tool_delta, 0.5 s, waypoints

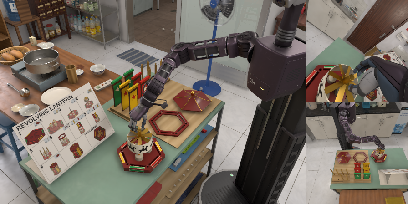R -68 864 906, -4 100 1, -78 -2 -62, 30, tips 13 18 104, 20 61 106, 5 60 105, -9 34 51, -18 33 47. Base. Camera 1049, 0 62 78, 100 0 0

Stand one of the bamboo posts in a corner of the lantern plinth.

R371349466502500554499t500500500i500500500m500501500r500499504l500500503 B500500500
